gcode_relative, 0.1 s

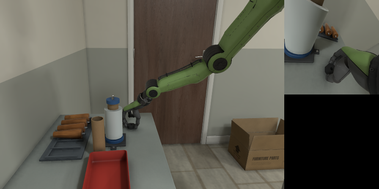R 545 -409 819, 0 0 -100, 83 -56 0, 36, tips 15 20 124, 24 70 125, 6 71 125, -10 40 62. Camera 599 451 1251, -12 -95 -30, -99 12 1

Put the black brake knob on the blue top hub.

G91 G1 X0.0 Y0.1 Z11.9 A0.0 B0.0 C-0.8 S21.0
M100 (ring) 0.0 0.0 -0.9
